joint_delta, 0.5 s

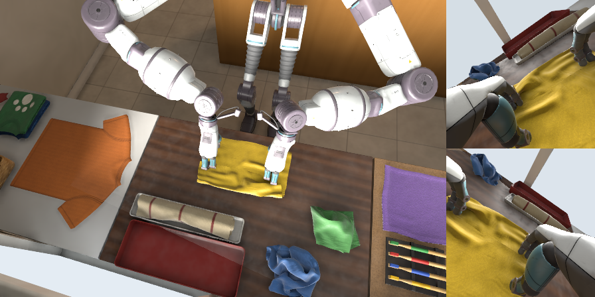R joints 112 43 -109 115 46 -67 86, 667 -103 806, -14 0 -99, 99 0 -14, 60, tips 21 18 154, 30 99 155, 6 98 155. L joints 75 45 -64 117 35 -83 64, 665 128 806, -13 0 -99, -99 -1 13, 61, tips 21 -18 153, 30 -98 155, 6 -98 155. Torso joints 435. Base. Camera 1101 118 1812, -42 -17 -89, -26 96 -7

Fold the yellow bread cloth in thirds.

R507505504513505490500499t500499499i500499500m500499500 L511507497511509491504499t500501500i500501500m500499500 B500500500
